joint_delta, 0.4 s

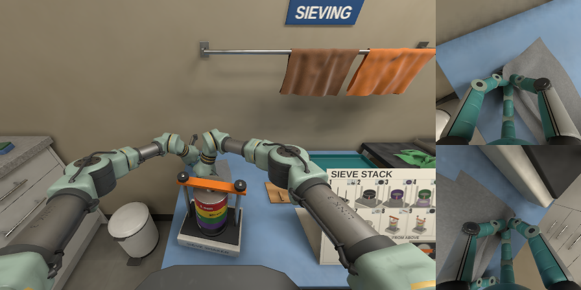R joints 83 -2 -99 49 -97 90 109, 547 81 827, -22 26 -94, -1 96 27, 3, tips 0 -13 143, 6 0 148, -8 -1 147. L joints 78 21 -94 55 -96 48 -72, 726 86 829, 41 -45 -80, -7 -89 46, 0, tips 0 11 145, 5 -3 144, -6 -4 144. Torso joints 335. Base. Head 0 36. Camera 116 2 1386, 81 0 -59, 0 -100 0

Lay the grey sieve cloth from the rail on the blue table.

R494486499481500498496507t500505498i479491486m520494488 L493505503496505497487500t500491495i490506493m510506494 B500500500 E500499
